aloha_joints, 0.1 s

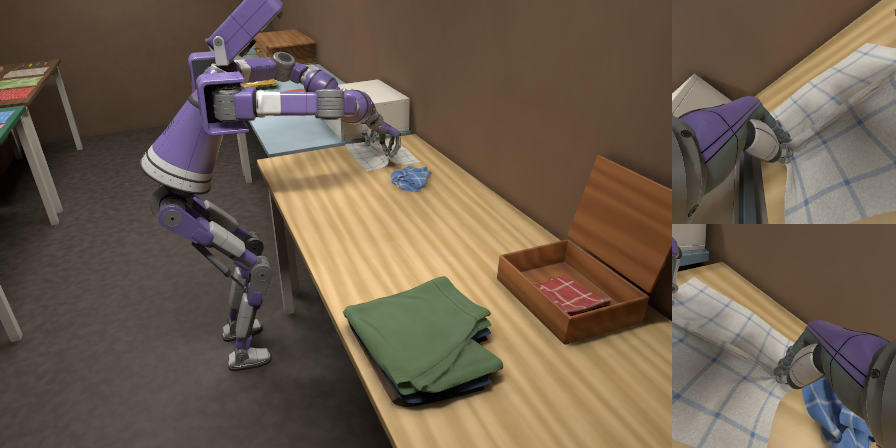R joints 117 18 -109 72 56 -53 72, 670 -50 49, 0 0 -100, 100 0 0, 0, tips 13 39 124, 21 45 124, 4 50 126, -13 47 122. L joints 118 31 -116 75 56 -41 68, 669 157 20, 1 0 -100, -100 1 -1, 0, tips 15 -41 125, 22 -53 126, 2 -47 124, -12 -47 121. Torso joints 382. Base. Camera -69 -1841 820, 24 84 -49, 95 -30 -5
[2.054, 0.540, -2.019, 1.313, 0.983, -0.718, 1.187, 0.00, 0.015, -0.041, 0.125, 0.022, -0.053, 0.126, 0.002, -0.047, 0.124, -0.012, -0.047, 0.121, 2.040, 0.321, -1.895, 1.251, 0.979, -0.920, 1.251, 0.00, 0.013, 0.039, 0.124, 0.021, 0.045, 0.124, 0.004, 0.050, 0.126, -0.013, 0.047, 0.122, 0.382, 0.000, 0.000, 0.000]

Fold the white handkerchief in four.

[2.113, 0.557, -2.036, 1.342, 1.044, -0.736, 1.154, 0.00, 0.019, -0.075, 0.107, 0.019, -0.031, 0.116, 0.004, -0.040, 0.120, -0.012, -0.047, 0.121, 2.055, 0.329, -1.889, 1.269, 0.987, -0.935, 1.248, 0.00, 0.019, 0.072, 0.108, 0.019, 0.028, 0.115, 0.005, 0.040, 0.121, -0.013, 0.048, 0.122, 0.382, 0.000, 0.000, 0.000]
